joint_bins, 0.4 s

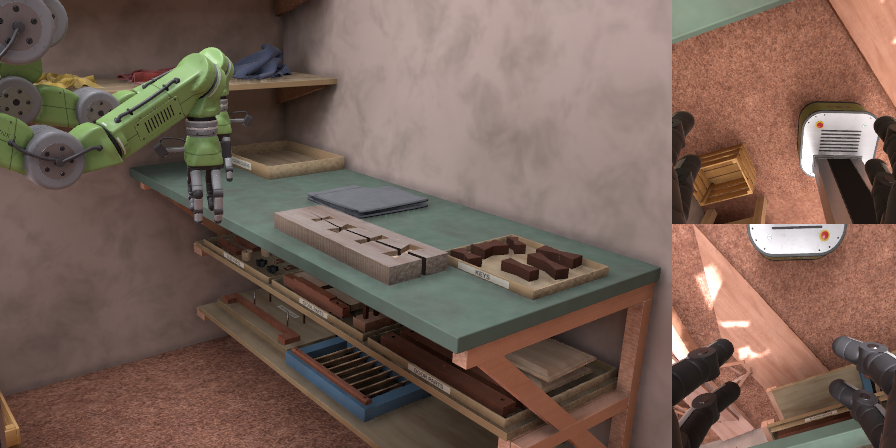R joints -24 -41 91 68 108 162 41, 381 -66 1041, 0 0 -100, 0 100 0, 72, tips 18 -44 147, 18 43 146, -18 43 146, -18 -43 146. L joints 20 -21 87 46 59 -146 129, 459 336 1029, 0 0 -100, 0 -100 0, 126, tips 18 74 147, 18 -74 147, -18 -74 147, -18 74 147. Torso joints 805. Base. Camera 237 -1414 1425, 28 91 -29, 96 -29 1

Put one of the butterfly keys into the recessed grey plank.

128 128 128 128 128 128 128 146 128 128 128 128 128 128 128 128 128 128 128 128 128 128 128 128 128 128 128 255 128 128 128 128 128 128 128 128 128 128 128 128 128 183 142 140
